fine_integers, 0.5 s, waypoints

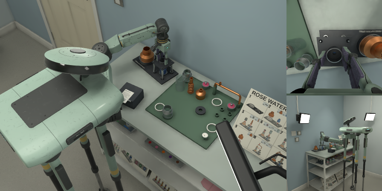R 743 151 123, 0 0 -100, 8 100 0, 45. Base. Camera -257 -909 1442, 41 53 -75, 74 -67 -7
74326,15104,12340,1291,31367,-9,4531,0,0,0

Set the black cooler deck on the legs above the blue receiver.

74317,15110,12261,1275,31354,-25,5951,1,5,2
